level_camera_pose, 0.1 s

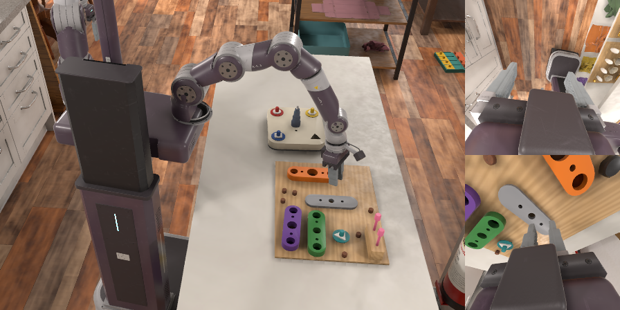R 353 1127 1225, 12 99 -8, 58 0 81, 26. L -564 932 1822, 0 100 0, 98 0 -22, 94. Base. Camera 1219, 1 64 76, 100 -1 0
R588782556512599492558500581026 L359733705500600500598500478094 B500500500

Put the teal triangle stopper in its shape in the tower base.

R589783540512599489568500573026
